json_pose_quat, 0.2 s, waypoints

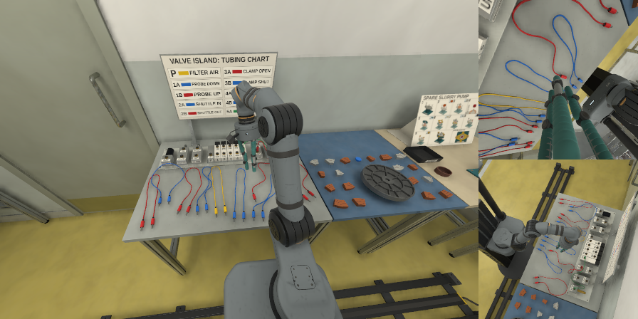R 498 65 123, -29 -10 -95, -17 -97 16, 28. Base. Head -5 44. Camera 22 162 632, 72 -6 -69, -9 -100 0
{"arm": {"position": [0.498, 0.065, 0.123], "rotation": [0.067, 0.983, -0.098, -0.143], "gripper": 0.028}, "base": [0.000, 0.000, 0.000], "head": [-0.086, 0.767]}

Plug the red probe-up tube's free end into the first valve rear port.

{"arm": {"position": [0.482, 0.075, 0.103], "rotation": [0.106, 0.969, -0.071, -0.213]}}
